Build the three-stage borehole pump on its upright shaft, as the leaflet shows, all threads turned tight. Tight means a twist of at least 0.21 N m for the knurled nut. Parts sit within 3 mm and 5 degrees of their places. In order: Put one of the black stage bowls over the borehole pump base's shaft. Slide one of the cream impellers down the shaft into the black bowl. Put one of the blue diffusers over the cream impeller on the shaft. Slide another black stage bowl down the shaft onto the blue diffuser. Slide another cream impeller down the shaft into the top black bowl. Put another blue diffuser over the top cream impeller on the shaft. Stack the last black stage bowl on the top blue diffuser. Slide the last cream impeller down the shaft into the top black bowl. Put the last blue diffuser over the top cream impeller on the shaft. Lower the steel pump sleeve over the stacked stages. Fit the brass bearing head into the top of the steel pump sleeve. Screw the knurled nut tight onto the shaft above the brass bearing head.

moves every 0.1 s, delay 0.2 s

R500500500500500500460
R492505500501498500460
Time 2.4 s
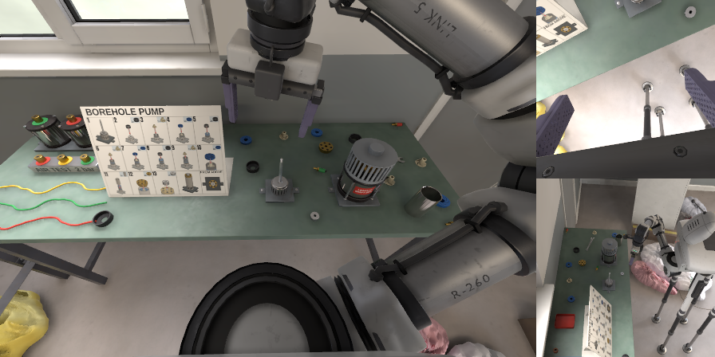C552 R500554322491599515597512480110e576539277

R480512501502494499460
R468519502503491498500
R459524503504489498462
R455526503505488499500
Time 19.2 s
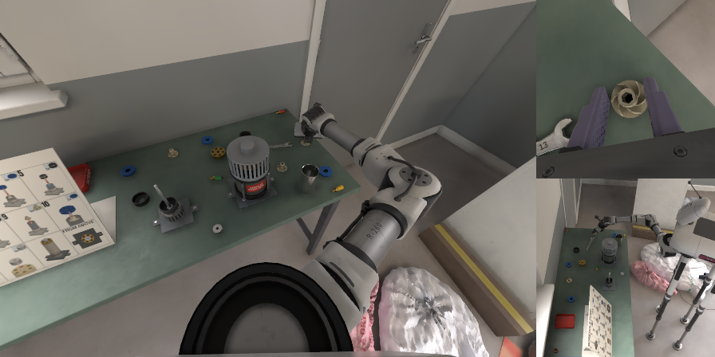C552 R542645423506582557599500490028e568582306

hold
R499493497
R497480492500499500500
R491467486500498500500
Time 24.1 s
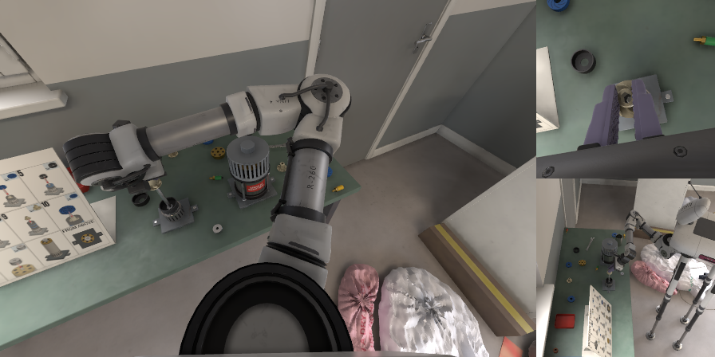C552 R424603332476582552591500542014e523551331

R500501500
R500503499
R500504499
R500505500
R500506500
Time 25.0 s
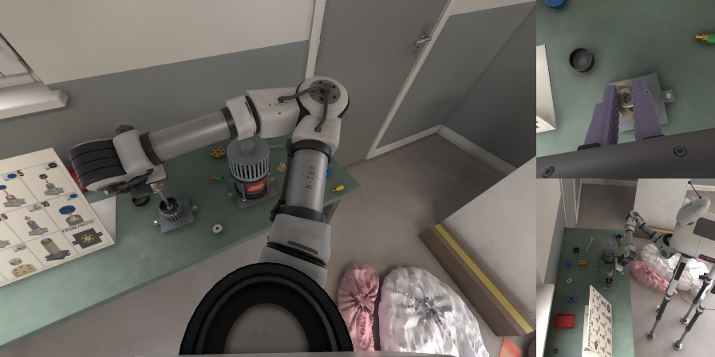C552 R424606332476582552591500542014e523552331

R500506500
R500511500
R500516500
R500522500
R499534500499499500500
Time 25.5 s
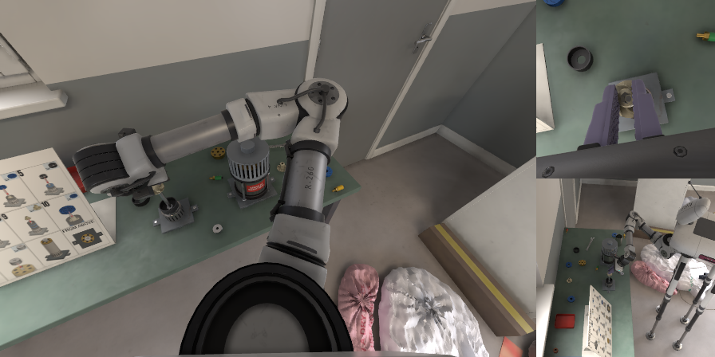C552 R424608332476582552591500542014e523553332

R499539500
R499541500
R499540500
R499536500
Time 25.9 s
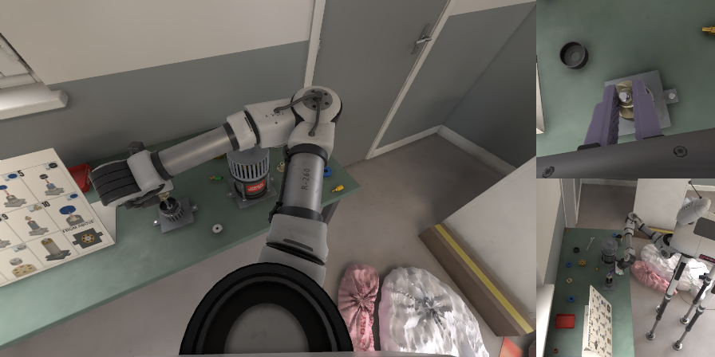C552 R424617332476581553591500542014e522558333

R499530500
R499526500
R498523500
R499518500
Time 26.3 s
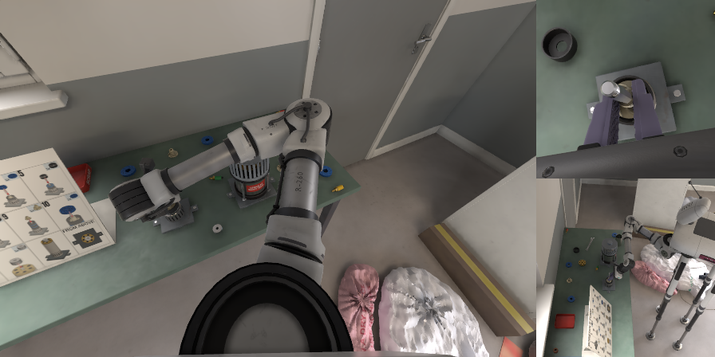C552 R424629333476581553591500542014e520564335

hold
R499518500
hold
R499517500496500499510
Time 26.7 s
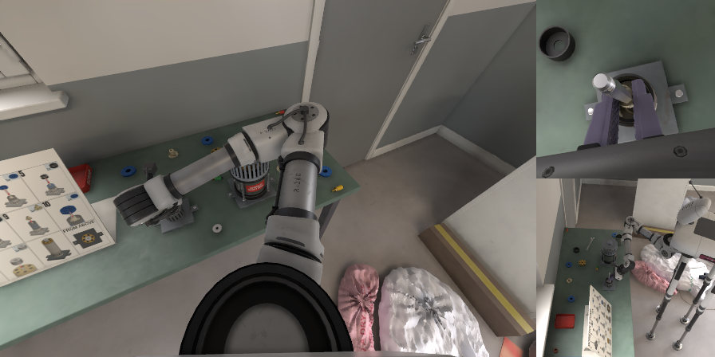C551 R424631333475580555591500542014e520566335

R499510500496500499509
R499503500
R498496502
hold
hold
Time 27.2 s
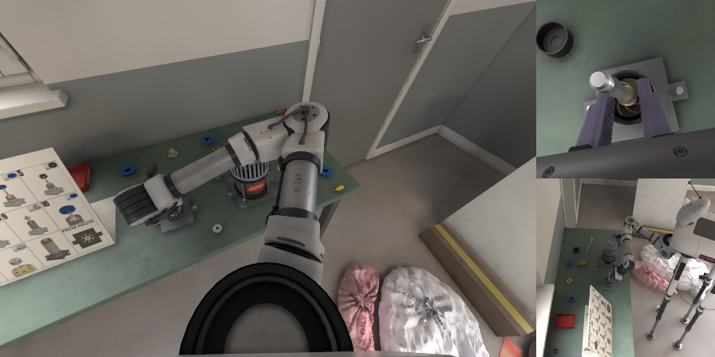C552 R424631332476582552591500542023e521566334

R500499500500500500500
R500497500
R500495500
R500496500
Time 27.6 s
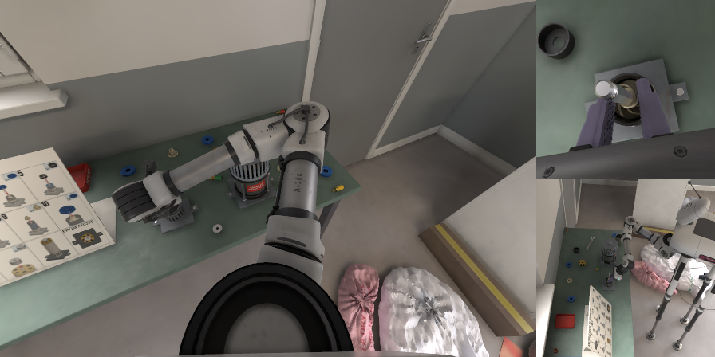C552 R424631332476582552591500542023e521565335

hold
hold
hold
R502486498500500500540
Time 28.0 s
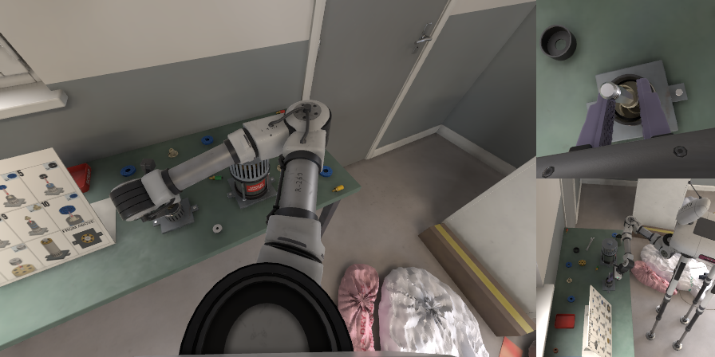C552 R424629332476582552591500542023e521565334

R504471498500501500540
R505466507500502500540e510479494
R506471521500503500540
R505482537500504500540
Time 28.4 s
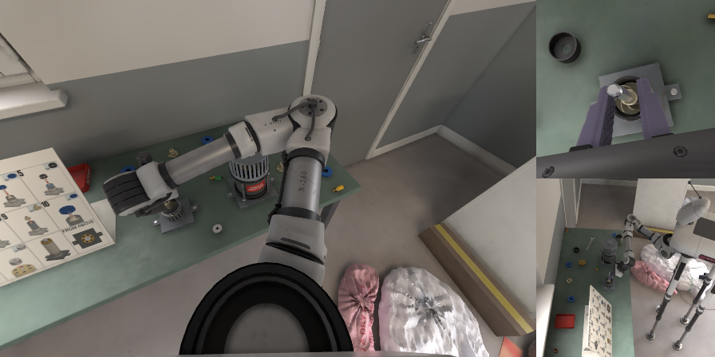C552 R425621332476582552591500541023e522562334

R504490553501506500540
R508498565501508500540
R506508561500506500540
R503510555500504500538
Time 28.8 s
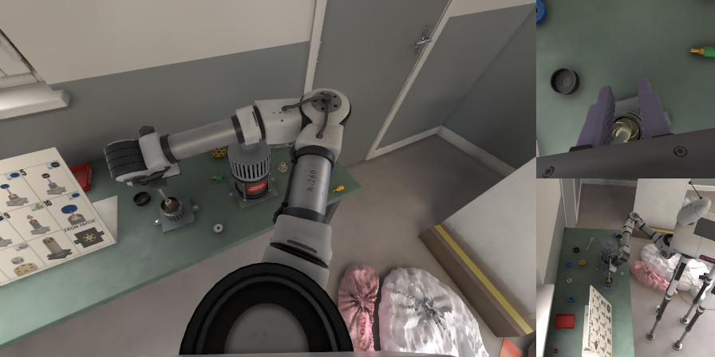C551 R426614348480582554594500535024e526558332

R501511553500504500500
R503514554501504500500
R502517553501503500500
R502519551500502500500
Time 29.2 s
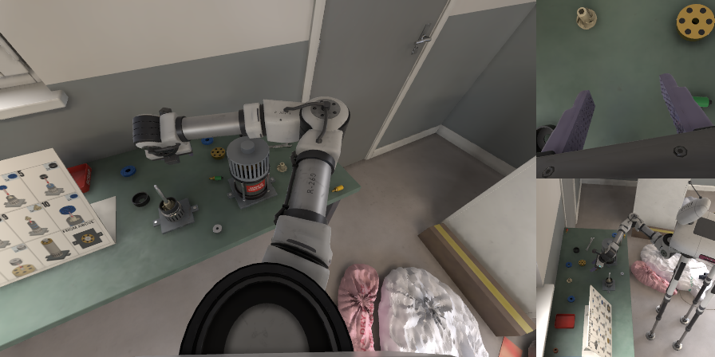C552 R428619372484582554596500529068e527562332

R502519548500502500500
R502516540
R501512530501501500500
R501507517
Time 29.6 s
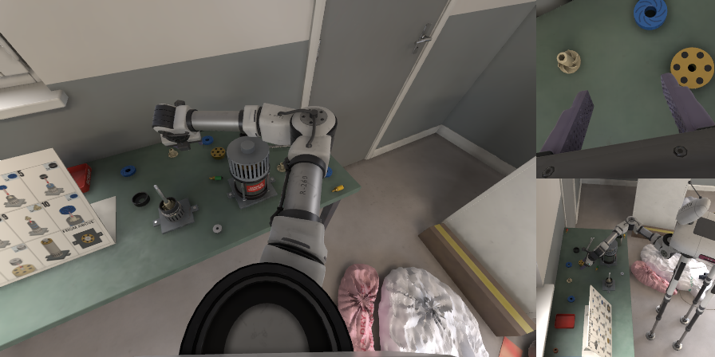C552 R429626393486582555597500525068e524568334

hold
hold
hold
R500501500e497490500
R499501500e496475498
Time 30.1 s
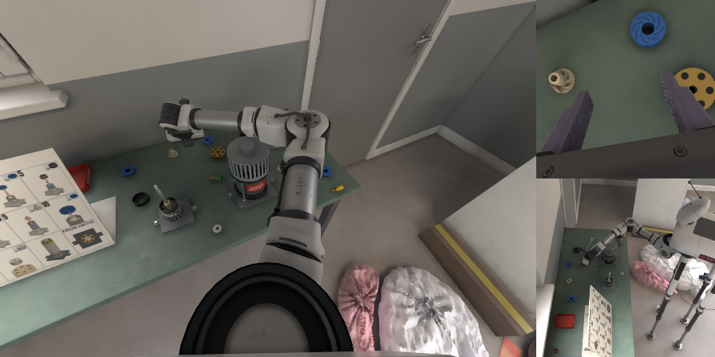C552 R429628399486582555597500525068e522570335

Re492466497
Re490466496
Re489465494
Re487466493
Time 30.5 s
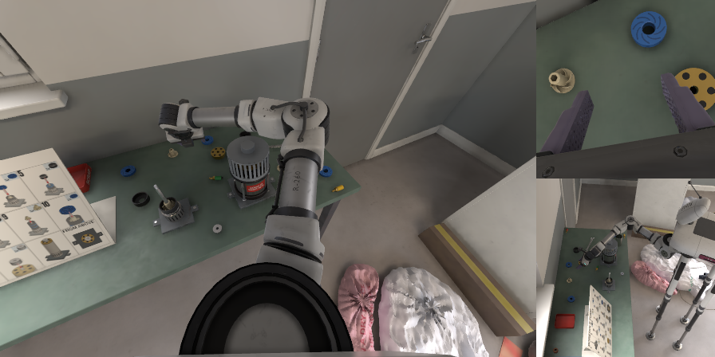C552 R429628399486582556597500525068e520562334

Re485469493
Re488477494
hold
hold
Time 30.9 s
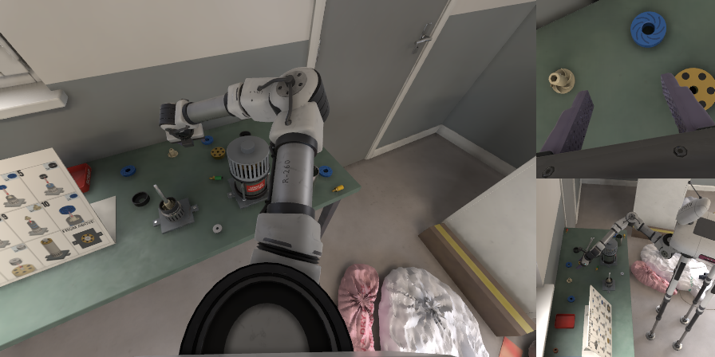C552 R429628399486582556597500525068e514547332

hold
hold
R501503510500502500500e500511504
R503506522500504500500e499522508
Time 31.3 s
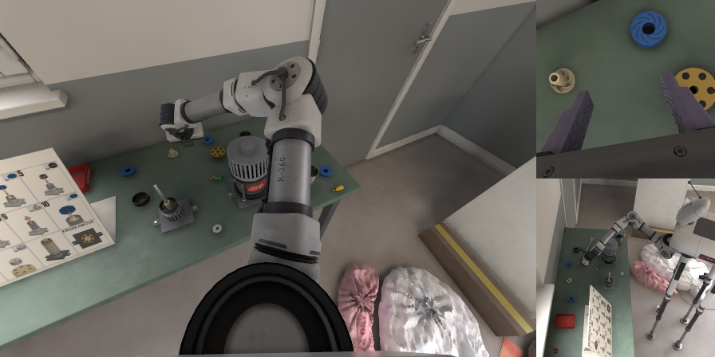C552 R429628399486582556597500525068e512545331

R504509531500505500500e494525509
R505510537500506500500e486521508
R506510538500507500500
R505510536500507500500
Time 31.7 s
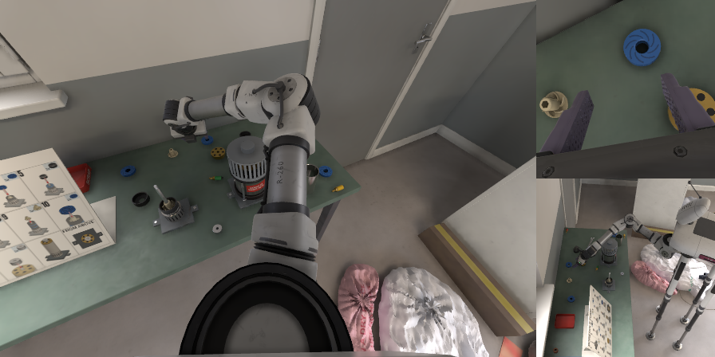C552 R430631409489582556598500519068e511552333

R504509530501505500500
R503506522501504500500
R502502512
hold
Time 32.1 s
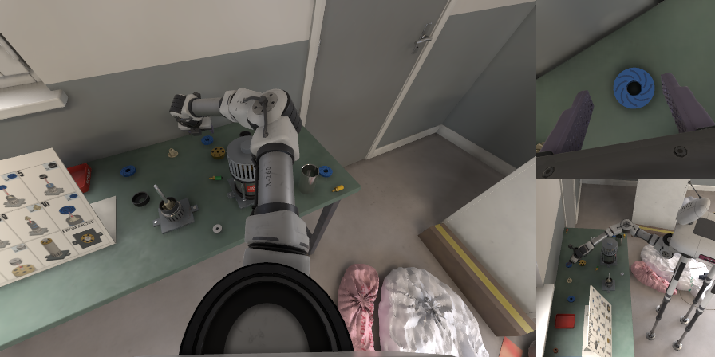C552 R432635424494582557599500510068e504560336

hold
hold
R500514501
R501528503
R501531502
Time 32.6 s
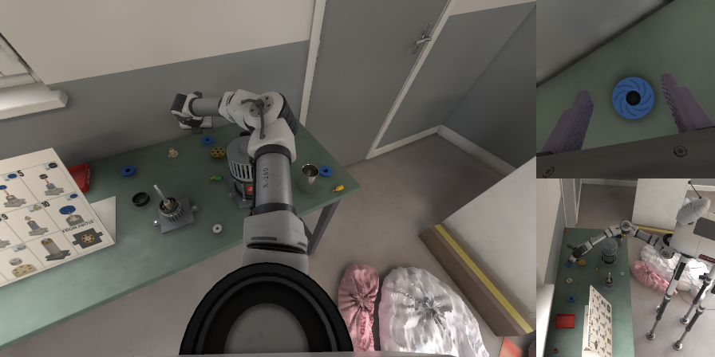C552 R433635426495582557600500509068e502562336

R501523501
R500512500
hold
R500500500
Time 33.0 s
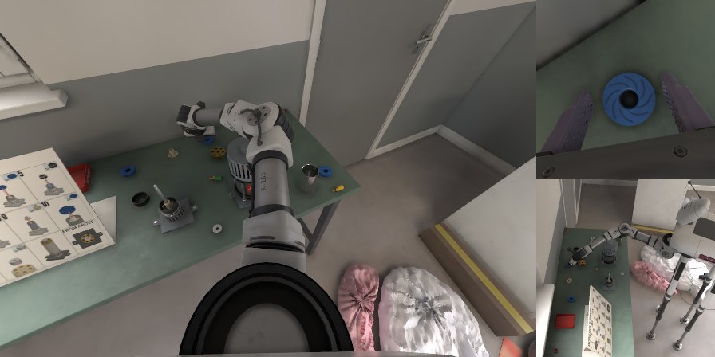C552 R433646426495582557600500509068e501568337

hold
R500500500500500500460
R500500500500500500460
R500500500500500500460
R500500500500500500460
R500500500500500500490
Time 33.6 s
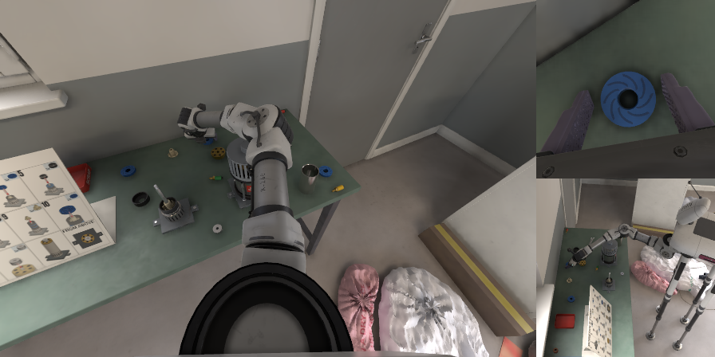C552 R433647426495582557600500509061e501569337

R500500500500500500490
R500498499500500500490
R501488492500499500500
R501476484500498500500
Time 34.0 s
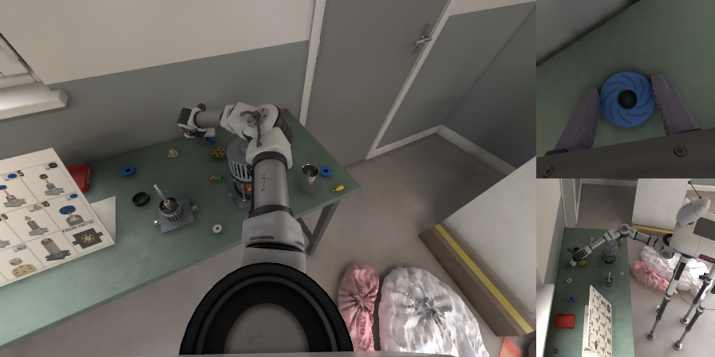C552 R433647426495582557600500509051e501569337

R501467476500495500500
R500464469500492500500
R501465463500489500500
R501468459499487500500
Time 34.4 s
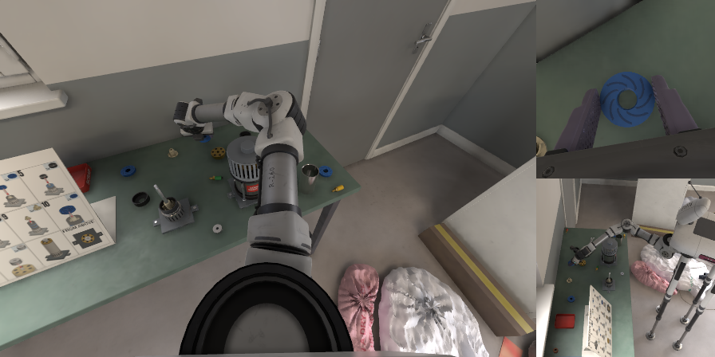C552 R433636418492581557599500514051e507561336

R500471457499486500500e535483488
R500471456499485500500e539498490
R500471457500485500500e537500489
R500471457500485500500e534503489
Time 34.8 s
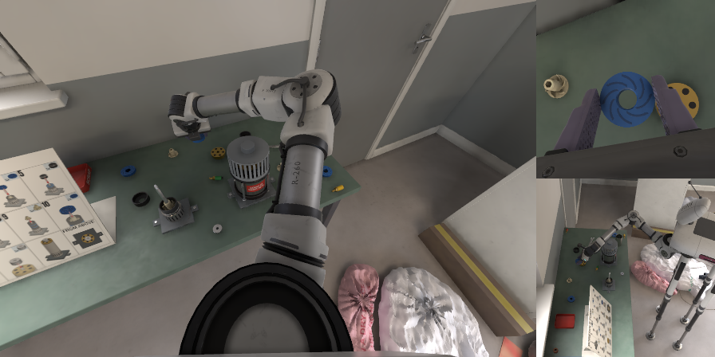C552 R433623400481582555594500533051e520549331

R500472455500484500500e531499487
R501474454499484500500e528495486
R501478452499484500500e527504488
R500480451500484500500e525508489
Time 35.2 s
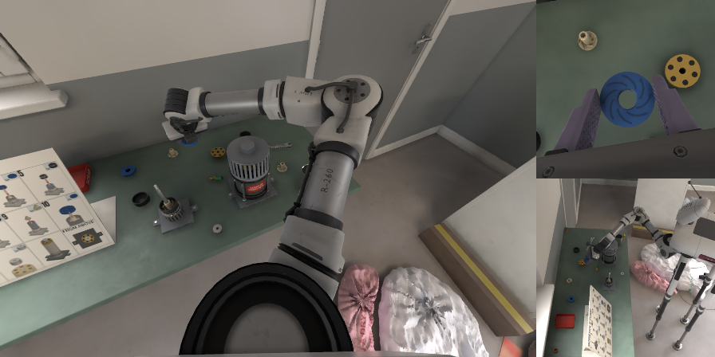C552 R434611381469581549585500553051e535549326

R500484450500484500500
R501487449499484500500
R501490447499484500500
R501493447499484500500
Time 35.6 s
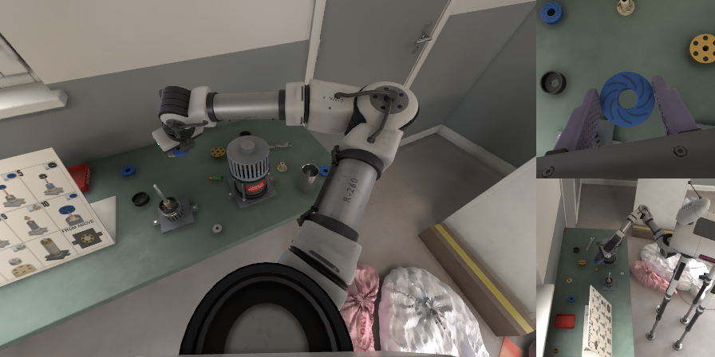C552 R434603360459582541570499571051e546549320

R501496448500485500500
R501498450500486500500
R501499457499488500500
R501500468499491501500
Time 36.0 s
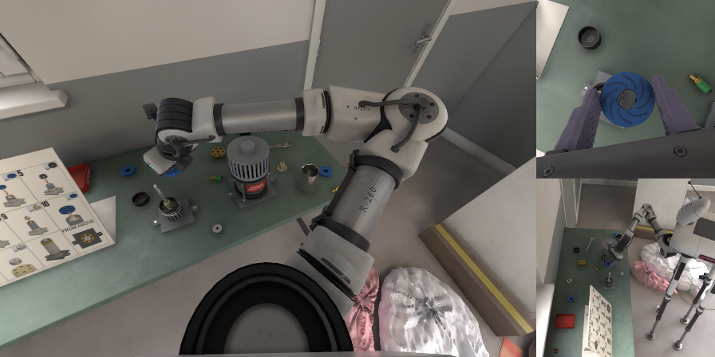C552 R435600337451582531552499585051e553549315

R500500483499494501500
hold
hold
hold
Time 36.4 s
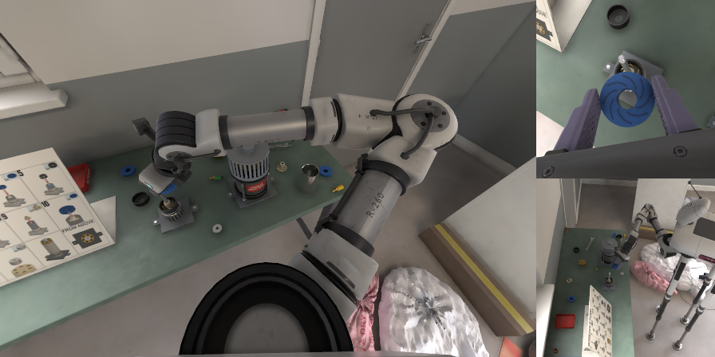C552 R435600326448582524542500591051e556551313

R487501506
R474502511
R472502512
R479502510
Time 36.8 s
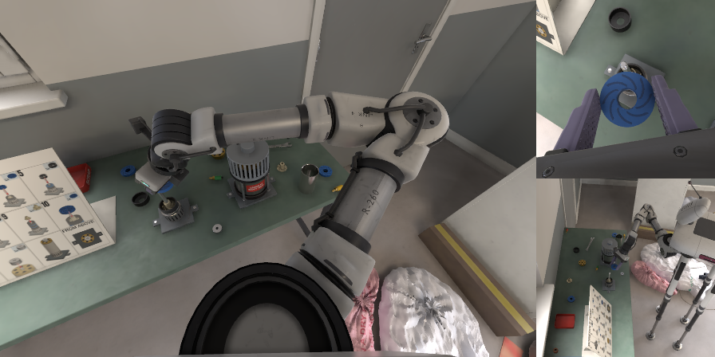C552 R431600328448582524542501591051e554551315

R487504506501501501500
R493508503
R497516501
R499526501
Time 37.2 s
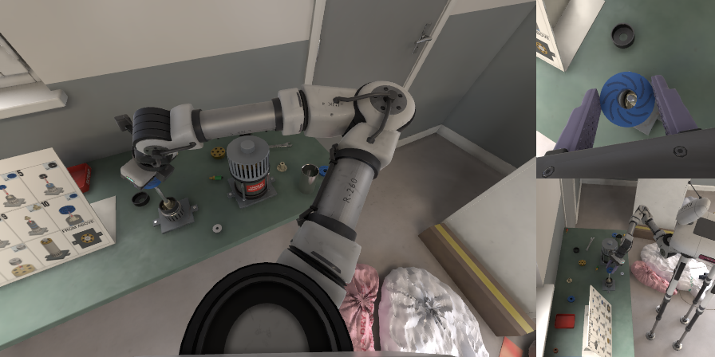C552 R423602331447581525543500590051e545550321

R500538500
R500546500
R499543499
R500535499
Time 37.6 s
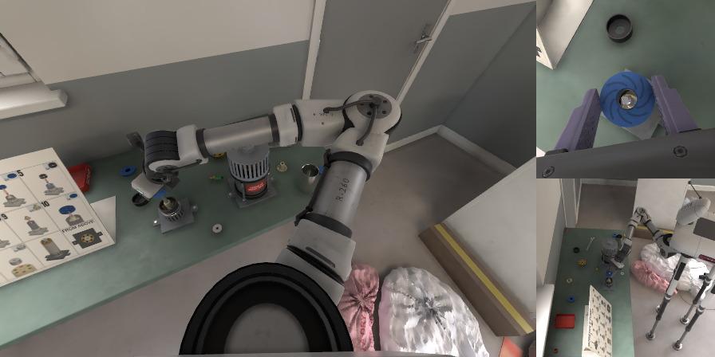C552 R423615332447581525543500590051e543554323

R501523500
R500513500
R499507500
hold
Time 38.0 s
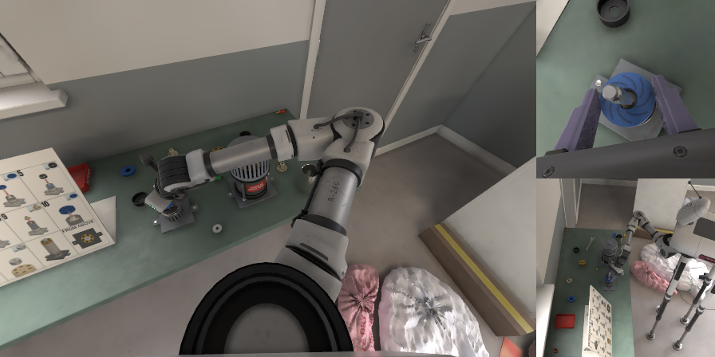C552 R423628331447581525543500590051e542564326

hold
R500500500
hold
hold
hold
R499500500500500500517
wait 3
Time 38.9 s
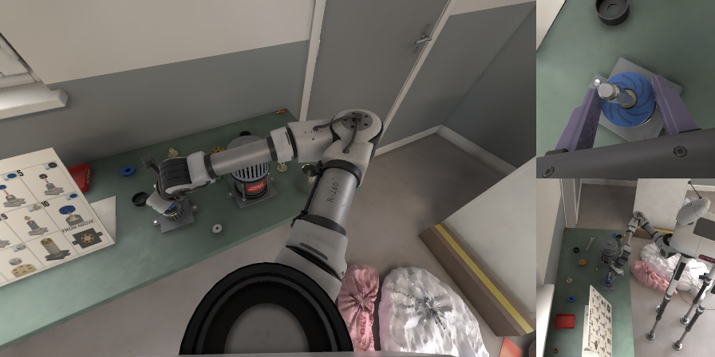C552 R423629331447581525543500590050e542565326

hold
hold
R501499500
R508492498
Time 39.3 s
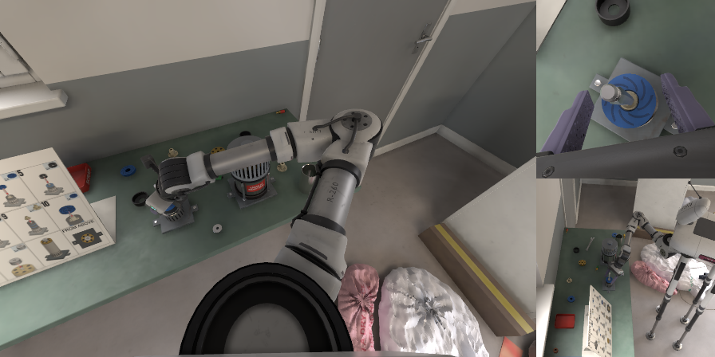C552 R423629331447581525543500590067e542565326

R517481497
R522470504500502500500
R523463515500504500500
R519464528499505499500
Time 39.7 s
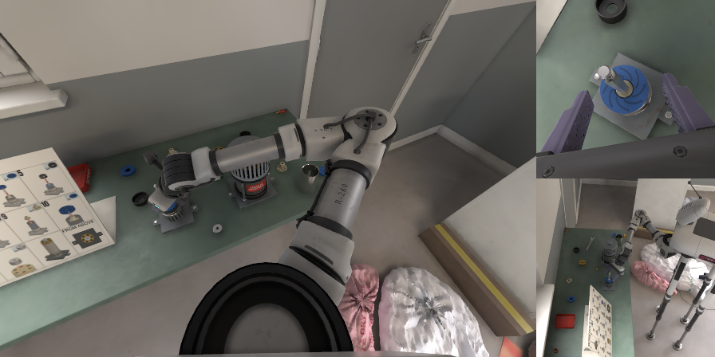C552 R427624331447581525543500590067e546562324

R513467539500505499500
R510471544500506500500
R510474546500506500500
R513477548500506500500
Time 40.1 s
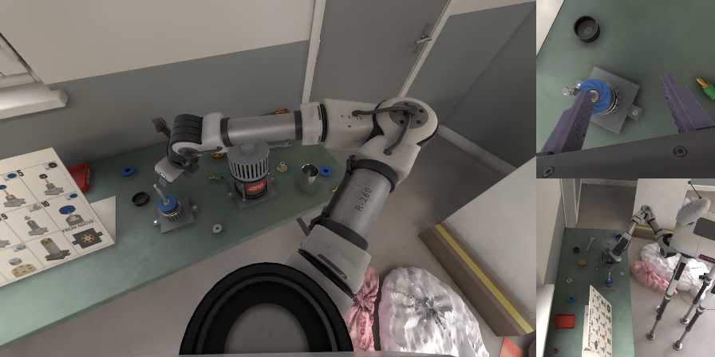C552 R434608344450582529550500587067e553554316

R515481549500506500500
R517486549500507500500
R519490549500506500500
R522495549500506500500
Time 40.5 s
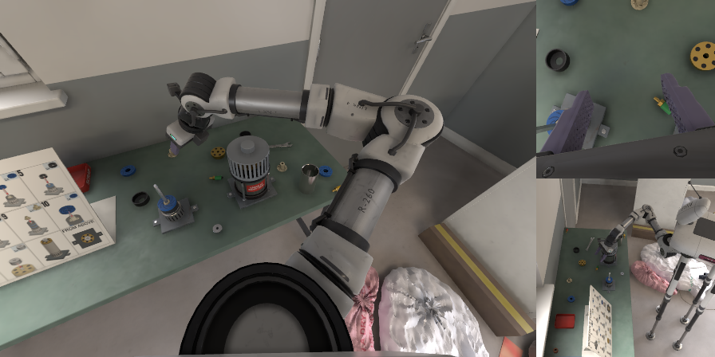C552 R440599365453582533557501582067e554552315

R523499549500506500500
R524504548501507500500
R524509548501507499500
R523515546500506499500
